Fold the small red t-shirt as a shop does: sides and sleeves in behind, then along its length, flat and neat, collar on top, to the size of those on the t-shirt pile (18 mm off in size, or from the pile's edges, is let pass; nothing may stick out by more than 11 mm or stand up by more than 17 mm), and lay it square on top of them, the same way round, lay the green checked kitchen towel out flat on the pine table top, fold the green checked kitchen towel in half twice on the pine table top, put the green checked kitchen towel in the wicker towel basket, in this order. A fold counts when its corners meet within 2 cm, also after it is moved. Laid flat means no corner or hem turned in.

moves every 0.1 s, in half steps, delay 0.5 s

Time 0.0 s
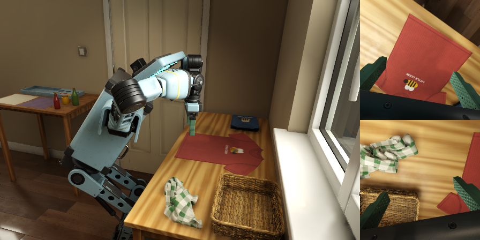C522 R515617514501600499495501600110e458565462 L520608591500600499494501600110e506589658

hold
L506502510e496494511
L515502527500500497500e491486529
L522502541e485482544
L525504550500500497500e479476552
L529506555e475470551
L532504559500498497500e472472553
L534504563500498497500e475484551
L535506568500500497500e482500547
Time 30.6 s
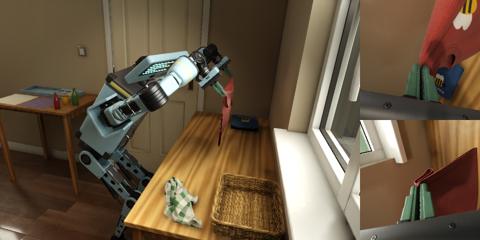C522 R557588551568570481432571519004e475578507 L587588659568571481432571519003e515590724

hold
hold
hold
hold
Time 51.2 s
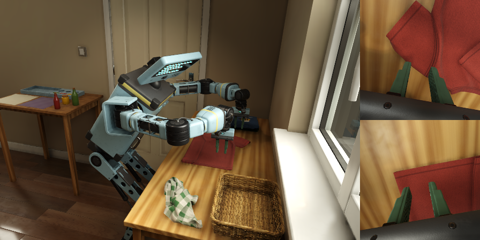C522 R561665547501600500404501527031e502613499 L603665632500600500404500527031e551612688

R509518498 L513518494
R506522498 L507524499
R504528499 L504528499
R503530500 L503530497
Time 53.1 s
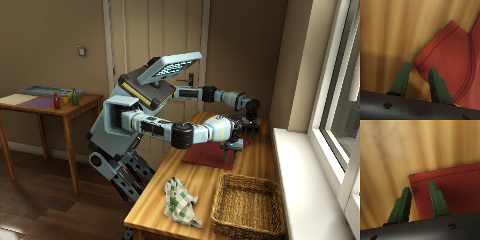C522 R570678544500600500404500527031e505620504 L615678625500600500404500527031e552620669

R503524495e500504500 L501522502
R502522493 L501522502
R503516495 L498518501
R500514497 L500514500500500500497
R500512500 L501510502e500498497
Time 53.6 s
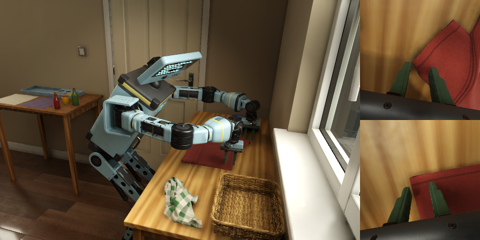C522 R571680543500600500404500527031e505622504 L615680625500600500404500527031e552621669

R500510500 L500508500
R500508500 L500506500
R500508500 L500508500
R500506500 L500506500
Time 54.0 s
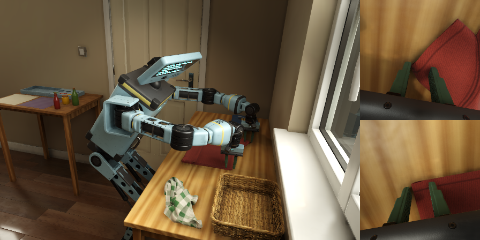C522 R571685542500600500404500527031e505623504 L615684625500600500404500527029e552623669

R500504500 L500506500500500500503
L500506500501500502503
hold
L500506500500500500497
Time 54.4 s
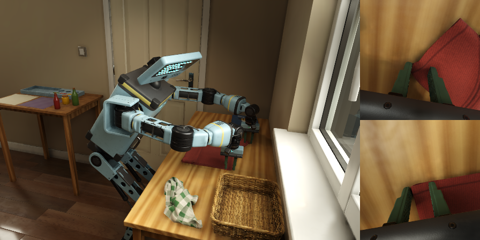C522 R571686542500600500404500527031e505624504 L615686625500600500404500527028e552623669

hold
hold
R498504501500500500494 L496506501500500500495
R496504501500500500489 L494506502500500500490
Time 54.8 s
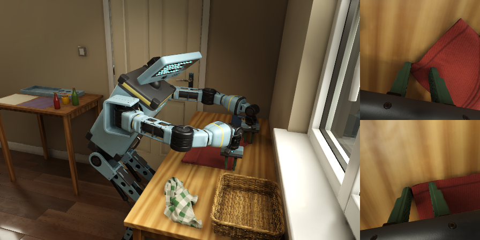C522 R571687542500600500404500527031e505624504 L615686625500600500404500527031e552623668

R494504502 L494506502
R496504501500500500493 L494506502501500502495
R493504501 L494506502
R493504501500500500496 L494506502500500500495
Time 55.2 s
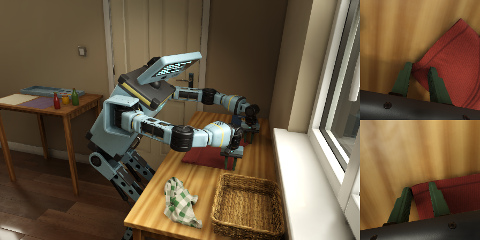C522 R571687542500600500404500527030e505624504 L615686625500600500404500527023e552623669

R494504502 L491506502
R496504501500500500497 L493506504501500502497
R496504501 L494506502
R496504501500500500504 L496506501501500502504
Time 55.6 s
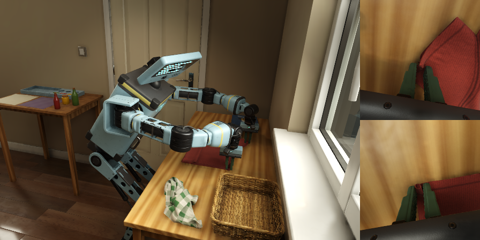C522 R570687543500600500404500526013e505624504 L614686625500600500404500527014e552623671

hold
hold
R500504500501500502495 L498506501500500500495
hold
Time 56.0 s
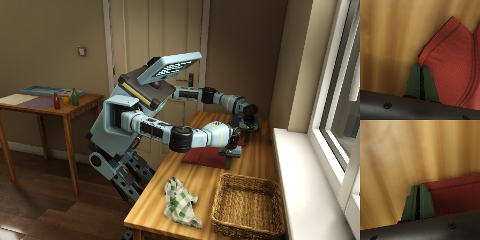C522 R569687543500600500404500527003e504624503 L613686626500600500404500527003e552623673

R499504498 L497506500
hold
hold
R500504500
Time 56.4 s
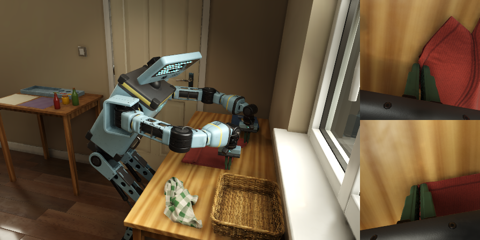C522 R568687543500600500404500526002e504624503 L612686626500600500404500527002e552623673

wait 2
R500498500 L498492501
R497494500 L497480500
R497490500499500498500 L496472501
R497490500 L494470502
R497490500499500498500 L491470502499500498500
R497492500499500498500 L489470502
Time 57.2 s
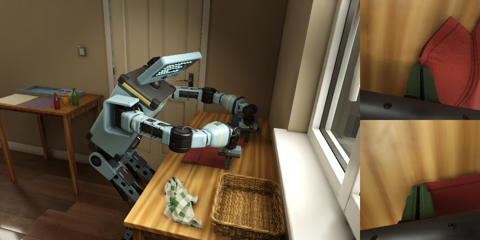C522 R568687543500600500404500526002e504624503 L612686626500600500404500527002e552623674

R496490501499500496500 L485468505499500498500
R494490502499500496500 L483468504e497478524
R493490504499500496500 L478470505500500497500
R491490502498500494500 L475470508499500496500
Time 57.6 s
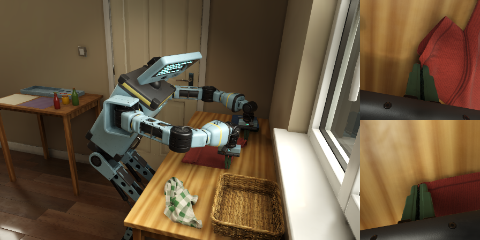C522 R567685543501600500404501526002e503623502 L611680626500600500404500527002e552620677

R489490502499500493500 L471472509499500496500
R487490503499500493500 L468470509499500496500
R487492503498500491500 L464472510499500496500
R487492503498500491500 L462474511498500494500
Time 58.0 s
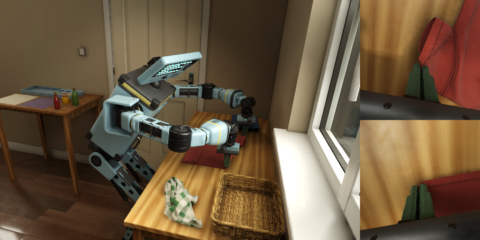C522 R566682544504600499404504527002e502622500 L608672627502600499404502527002e552615682

R485492505498500491500 L458476512498500494500
R484490503497500490500 L455478512498500494500e486482541
R484492503497500490500 L454482514498500494500
R483494504498500489500 L451486513498500494500
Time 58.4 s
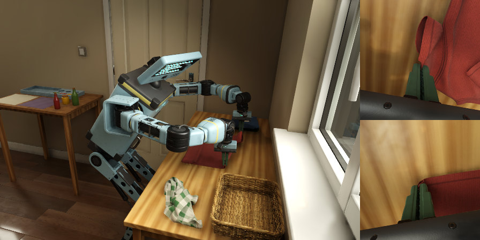C522 R564680544509600498404509526002e500621497 L601666629506600499404506527002e550613691

R483494504497500487500e487490485 L449488515498500494500
R483494504497500487500 L449490515498500494500
R481496503497500490500 L449496515499500493500
R481498503497500490500 L449500515499500493500
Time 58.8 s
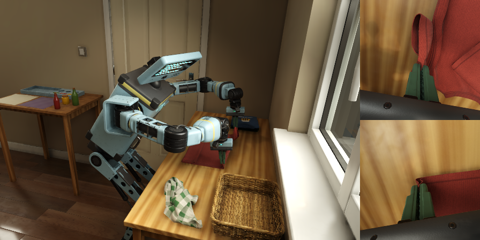C522 R560678545517598495405518526002e497620494 L590660632512599497405513527002e547609701

R483500504495500488500 L449504515498500494500
R483500504497500487500 L451508513496500493500e481498533
R483500504498500489500 L454512514496500493500
R484500506498500491500 L454512514498500494500
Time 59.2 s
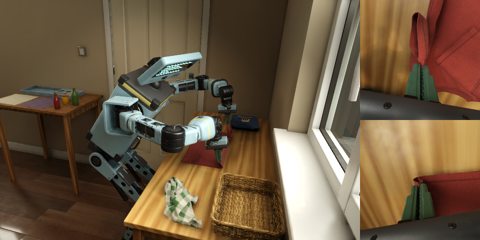C522 R557677546526596493407527526002e495618491 L580658635517598495405518527002e543609710

R485502505498500491500 L456516514499500496500
R487504503497500490500 L461520513499500496500
R489506502498500491500 L464524510499500496500
R489506502498500491500 L467524507498500494500
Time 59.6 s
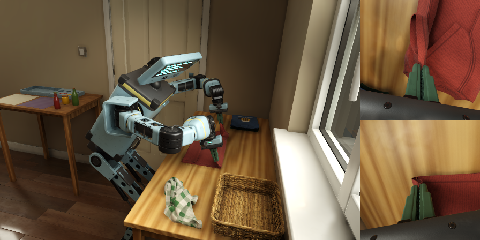C522 R553677547534593491410535525002e492619489 L569659638523597493407524526002e538610717

R489506502499500493500 L470526508499500496500
R490506503498500494500 L472528508499500496500
R493506504498500494500 L478528505
R494508502499500496500 L481528506500500497500
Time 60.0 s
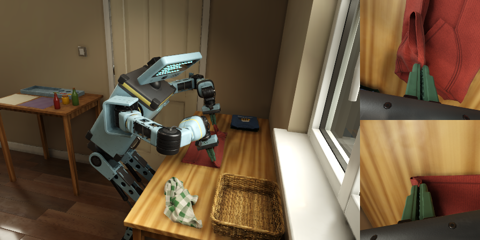C522 R550677548541591489413542524002e491620488 L560663641527596492408528526002e535612722

R494508500 L485528505e497506508
R497508500500500497500 L487528503499500498500
R498508501 L491528502499500498500
R496508501499500498500 L493528504e497528503
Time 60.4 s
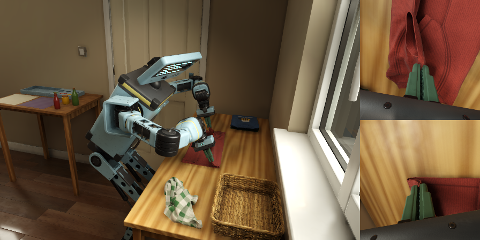C522 R547679549545588487415547523002e491621487 L553669643531595491409532526002e534615724

R497506500 L496526501e498530501
R500506500 L497522500e498526501
L500512500
hold
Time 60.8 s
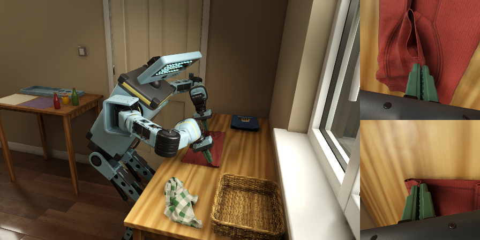C522 R546681549547587487416549523002e490622487 L550676643532594491409534525002e533618725

hold
hold
hold
hold
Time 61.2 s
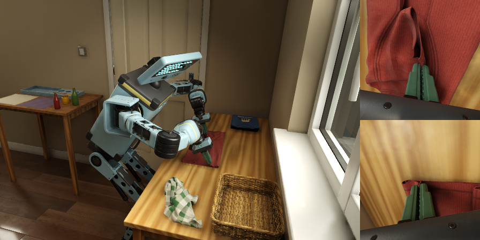C522 R546682549548587487416550523002e490623487 L549681644532594491409534525002e532623725

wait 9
R496502501 L500502500
R491504502
R491504502 L501502502
R493502501499500498510 L501502502499500498510
R496502501
hold
hold
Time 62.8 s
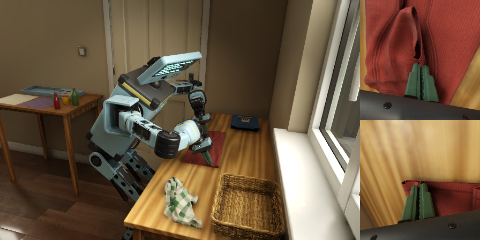C522 R545682550548587487416550523002e490623487 L549681644532594491409534525002e532623725

hold
hold
hold
hold
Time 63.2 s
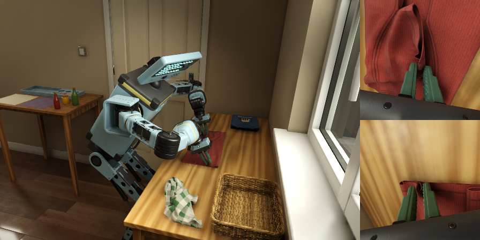C522 R544682550548586486417550523012e490623487 L550681644533594490410534525012e532623726

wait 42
R500500500500500500512 L500500500500500500512
hold
hold
hold
hold
R496496501 L497498500503500503500
R490492503500500500504 L494494502502500506504
R484486503 L490486503502500509500
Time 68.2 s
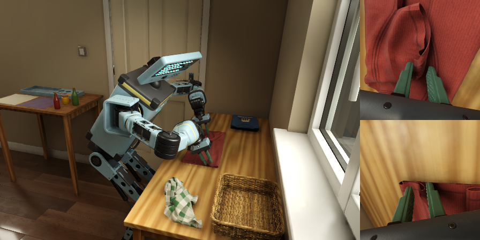C522 R544683550548586486417550523024e490623487 L550681644533594490410534525024e532623726

R481482503500500500503 L487482506503500510506
R483478504 L488480505505500512500
R485476505501502502500 L491478505503500513500
R487474503503504503500e501480502 L495474507503504513500
R490472501504506507500e501478502 L501472510505506512500
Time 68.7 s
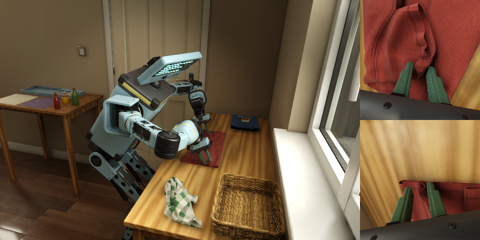C522 R542681550548586486417550523028e490623487 L548680644529595492408530526028e532622726

R489466499506510513500e500476500 L505466515505512512500
R489462499510516518500e500476500 L507462518505516512500
R489460499512520524500e500474500 L507460520505520512500
R486458499514520525500 L510458523506522510500
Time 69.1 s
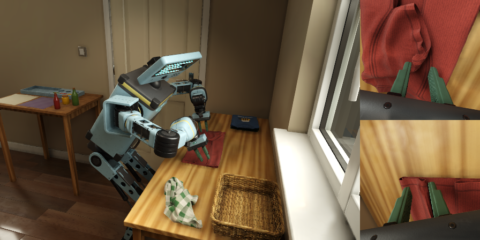C522 R538675551547587487416549525030e490620486 L546675646520598494406521528030e532620726

R486458499514522525500 L510460523506522510500
R489462499514522528500 L510464521505522512500
R490468501514520525500 L508468519505522509500
R490474501510518521500 L506474516504518507500
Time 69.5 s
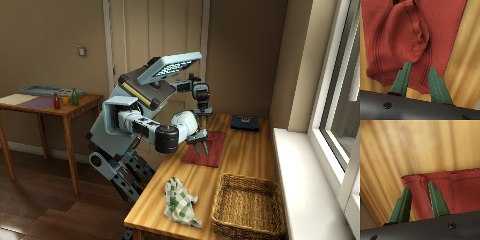C522 R536668551537592488415538535030e490614486 L547668649512599496408513537030e531616727

R494484500505510512500 L502486509502510506500
hold
hold
hold
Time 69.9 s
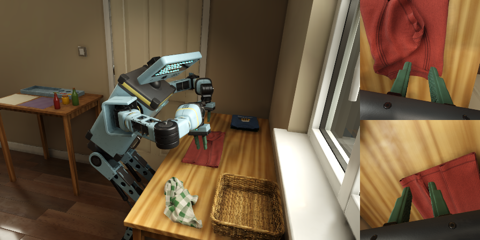C522 R534659551516599495416516552030e490611487 L549659654503600498415503553030e529613729

R503500503500510500500 L502502496500510500497
R508500506503518500500 L503506492500522500500
R511500506503520500500 L505508490500528500500
R509500508500522500500 L504508489500530500500e508494491
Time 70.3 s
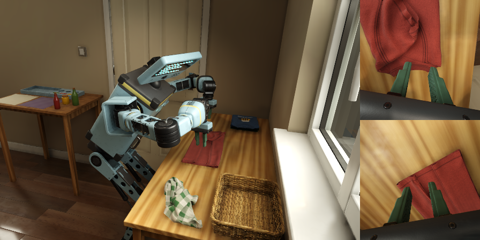C522 R533657551508600497419508558030e490610487 L550657655500600500419500558030e529612729

R511498509500522500500 L505510488500532500500
R513498510501524502500 L505510488500532500497
R515500511501524502500 L505510485500534500500
R515500511503526500500 L507510483500538500500
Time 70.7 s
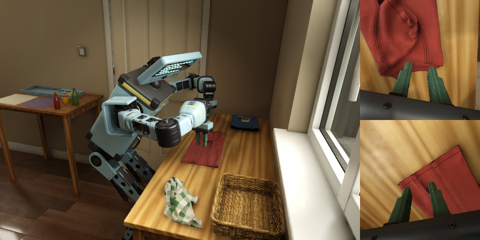C522 R534657552508600498425507566030e491610488 L550658654500600500428500569027e531613727

R515498511502526499500 L505512485500538500500
R516498513500526500500 L506512482499538498497
R516498513501528502500e513492515 L507512483499538498500
R516498513501528502500e512492514 L507512483500538500500
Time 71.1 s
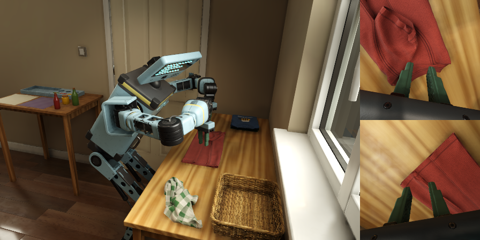C522 R537656555506600497441506580030e494610491 L552660650500600500451500587024e533613725

R516498513503528500500e512496514 L506514482500538500500
R517498514503530500500e514496517 L507514483500538500497e510498487
R517498514500530500500 L505514485500536500500e510498484
R517498514500530500500 L505514485500534500500
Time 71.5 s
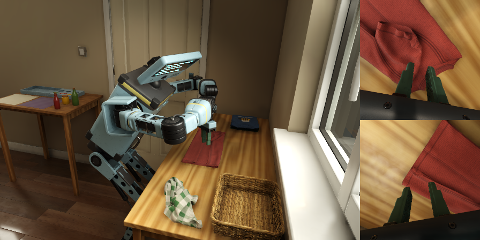C522 R540656557505600497457505590030e497609495 L553662647500600500475500597021e535614722

R517500514503530500500 L504516486500534500500
R519498516503530500500 L507514486500532500497
R517498514501528502500 L505516488500530500500
R517498514501528502500 L504516489500526500500
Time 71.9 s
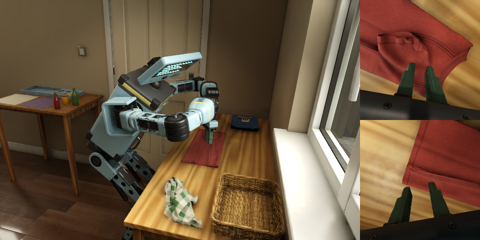C522 R545656560504600497481504598030e500608498 L554666643500600500507500600018e538615718

R517498514502530499500 L502516490500524500500
R516498513502528499500 L502518493500522500497
R516498513501528502500 L502518496500520500500
R516500513501528502500 L502518499500516500500
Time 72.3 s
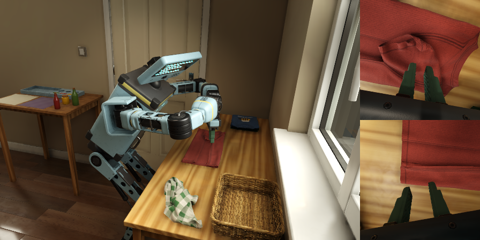C522 R548655563502600497501503600030e503608502 L555669640500600500528500596015e540617715

R516500513500526500500 L500522500500514500500
R515498511502524499503 L498526501500514500500
R513498512503524500500 L498528501498514501500
R512500511501524502500e506492513 L498528501497512500500e497504505
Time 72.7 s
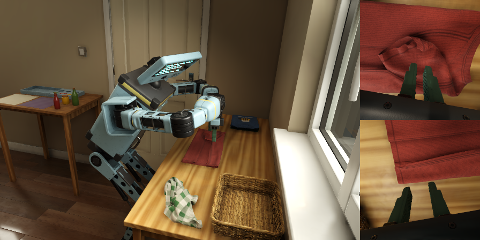C522 R552655566501600498523502597030e506607506 L556673639500600501545500590012e541619714

R512500511500524500500 L497524503499508498500
R512498508502522499500 L495518504500506500500
R509498508503520500500 L494510505
R508498506501518502500 L491506508
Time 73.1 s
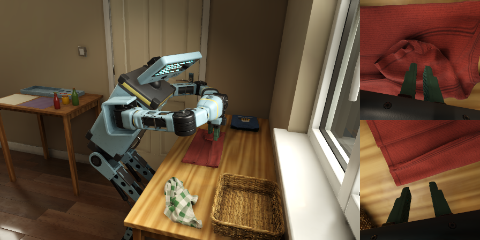C522 R556655569500600499544501590033e508608510 L556679639499600500555500583012e541622714

R504498505500512500500 L485502510
L481502514
R500500500 L481500514
L482500513
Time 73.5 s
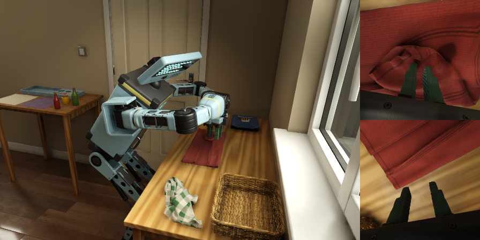C522 R558654570500600500557500582033e509607512 L555682640500600500558500581012e540623715

L482502513
L481502514
L479500513
L481500511
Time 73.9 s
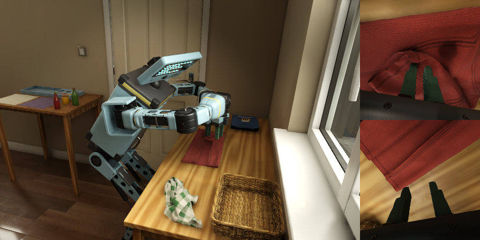C522 R558654571500600500561500579033e509606513 L551683643500600500558500581012e538623718

L482502513
L482502513
L483500514
L485498513500500500504
